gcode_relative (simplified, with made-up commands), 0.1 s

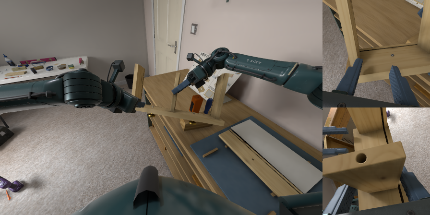R 500 -103 287, -16 81 -57, 78 -25 -58, 66. L 449 58 285, 64 -35 -68, -59 -80 -14, 45. Base. Head -5 42. Camera 113 -7 550, 74 -7 -67, -9 -100 0

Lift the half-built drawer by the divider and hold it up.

T1 G91 G1 X0.0 Y0.0 Z0.0 A0.0 B0.0 C0.0 S56.7
T2 G91 G1 X-8.6 Y-20.2 Z2.6 A-2.0 B-0.4 C2.4 S44.8
